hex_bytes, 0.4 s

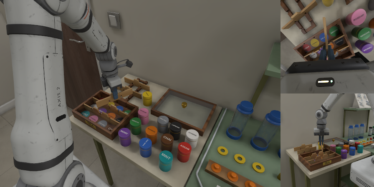R -140 511 624, 1 100 3, 48 2 -87, 5. Base. Camera 627, -3 63 78, 100 5 0

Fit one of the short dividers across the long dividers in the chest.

6D595481D8068223D2FFD800800800
